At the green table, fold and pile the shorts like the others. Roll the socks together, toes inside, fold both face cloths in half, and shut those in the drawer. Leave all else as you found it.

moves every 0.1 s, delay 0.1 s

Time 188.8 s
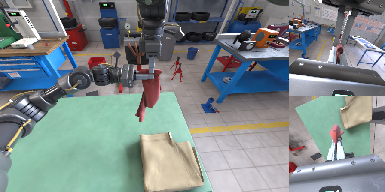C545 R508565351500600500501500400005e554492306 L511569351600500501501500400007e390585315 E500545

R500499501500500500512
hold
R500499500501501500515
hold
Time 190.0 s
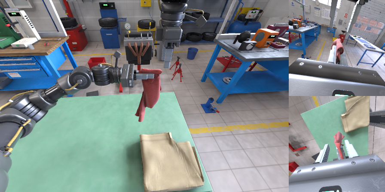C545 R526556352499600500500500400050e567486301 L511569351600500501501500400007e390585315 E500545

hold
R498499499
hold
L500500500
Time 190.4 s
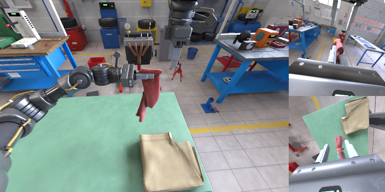C545 R528555352500600500500500400050e569485301 L511569351600500501501500400007e391585315 E500545

hold
hold
R503501500500492501500 L500500500512500500500
R503502500500484502503 L499500500524500500500
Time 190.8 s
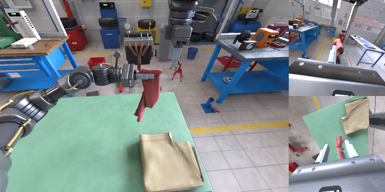C545 R528555352499600500504500400050e569485301 L511569351600500501501505400007e390585315 E500545

R505503500501481503500e514498496 L499500500530500500500
R506505500501481505505e518499497 L501499500529500500500
R506507499501480507500 L501499499529500500500
R505508499502480509500 L501499499530500501500
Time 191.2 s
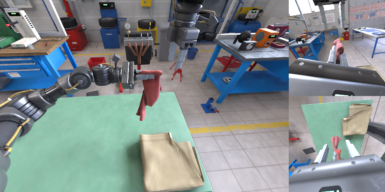C545 R530557352493600500532502405055e576485300 L511569351600500501501545411007e390583315 E500545

R503509500502480510500 L500501500530500501500
R503510500503480512504 L500500500530500500500
R503512500504481513500 L500500500529500500500
R503513500505481514500 L500500500529500500500e497491501
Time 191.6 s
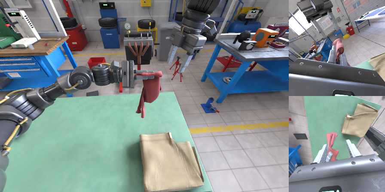C545 R532562352477597500556513418059e591490301 L511569351600500501501578437007e389581315 E500545

R503514500506481515500 L501499500530500500500
R502514500507482516504 L500500500530500500500
R501515500508482517500 L500500500530500500500
R501516500508483517500 L499500500530500500500
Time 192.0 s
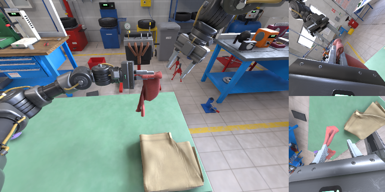C545 R532568352456590500570535438063e607500302 L511569351600500501501597475007e388578316 E500545

R501517499510483518500 L500500499529500500500
R501517499511484518503 L500500499529500500500
R502517500512485519500e533534496 L500499500530500500500
R502517500513485519500 L500499500530500500500
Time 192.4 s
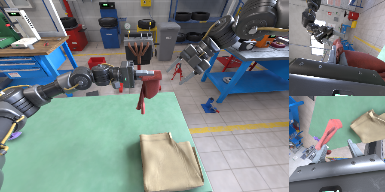C545 R533575352435576500570560462066e622514302 L511569351600500501500599517007e387576316 E500545

R501518499514486518500 L500500500530500500500
R501519500515487518504 L500500500530500500500
R501518500516488519500 L500500500530500501500
R502518500516489519500 L500499500529500500500e498491501
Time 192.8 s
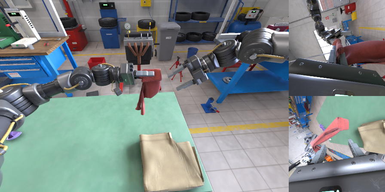C545 R533582352417556500556582490070e632530300 L511569351600500500500583556007e387574316 E500545

R502518500517491518500 L500500499529500500500
R502518499518492517503 L499500499530500500500
R501518499518492516500 L499499499530500500500
R501517500518493515500 L500500499529500500500
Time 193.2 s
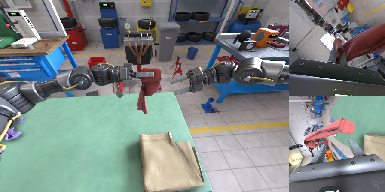C545 R534589352406534499534592518073e637545299 L511569351600500500500553585007e386571316 E500545

R501518500519495515500 L500500500530500500500
R502518500519496514504 L500500500530500500500
R503518500519496513500e499526503 L500500500529500500500
R502517500519497511500 L500500499529500500500
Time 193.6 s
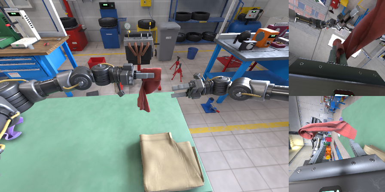C545 R535597352401515499513589545077e637558300 L511569351600500500500514599007e386569317 E500545

R501517499520498510500 L500499500530500500500
R500517499520499508504 L500500500530500501500
R500515500520499507500 L500499500530500500500
R501515500519499505500 L500500499530500500500
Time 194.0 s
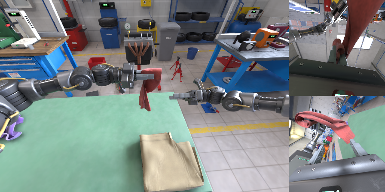C545 R535604352400504500503575566081e636565301 L511569351600500500500477597007e386568317 E500545

R501515500519500503500 L500501499530500500500e500493501
R500514500520500502503 L500499500530500500500
R500513499520500501500 L499499500530500500500
R500512500520500500500 L500500500529500500500
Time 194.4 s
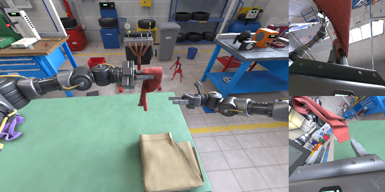C545 R535610352400500499499551586084e633572302 L511569351600500501499434576007e386565317 E500545

R500511500519500500500 L500500500529500501500
R499509500519500500504 L500500500530500501500
R500507500520500500500 L500499499530500500500
R500506500519500500500 L500500499529500500500
